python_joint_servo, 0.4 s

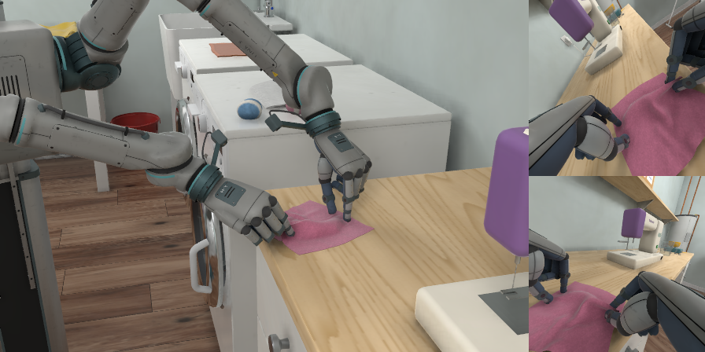R joints 98 -18 63 65 31 40 -64, 559 341 815, 12 59 -80, 97 12 23, 0, tips 21 42 122, 22 56 122, 6 28 81, -8 26 73, -17 29 64. L joints 137 8 -40 98 -108 39 77, 534 477 815, -3 1 -100, -99 -10 3, 0, tips 22 -40 122, 21 -75 124, 5 -28 81, -8 -26 73, -17 -29 64. Torso joints 678. Camera 1257 -141 1269, -78 50 -38, 54 84 -1
right.servo_j([1.706, -0.308, 1.104, 1.127, 0.535, 0.702, -1.117])
right.gripper.move(0.000)
right.move_thumb(0.021, 0.042, 0.122)
right.move_index(0.022, 0.056, 0.122)
right.move_middle(0.006, 0.028, 0.081)
right.move_ring(-0.008, 0.026, 0.073)
right.move_little(-0.017, 0.029, 0.064)
left.servo_j([2.394, 0.140, -0.697, 1.719, -1.883, 0.686, 1.342])
left.gripper.move(0.000)
left.move_thumb(0.022, -0.040, 0.122)
left.move_index(0.021, -0.075, 0.124)
left.move_middle(0.005, -0.028, 0.081)
left.move_ring(-0.008, -0.026, 0.073)
left.move_little(-0.017, -0.029, 0.064)
torso.move(0.678)

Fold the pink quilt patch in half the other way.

right.servo_j([1.706, -0.309, 1.104, 1.124, 0.538, 0.701, -1.120])
right.move_thumb(0.021, 0.044, 0.121)
right.move_index(0.021, 0.053, 0.121)
right.move_middle(0.005, 0.028, 0.081)
right.move_ring(-0.009, 0.026, 0.072)
right.move_little(-0.017, 0.030, 0.065)
left.servo_j([2.422, 0.106, -0.729, 1.738, -1.928, 0.723, 1.374])
left.move_thumb(0.021, -0.040, 0.122)
left.move_index(0.021, -0.074, 0.124)
left.move_ring(-0.009, -0.026, 0.072)
left.move_little(-0.017, -0.029, 0.065)
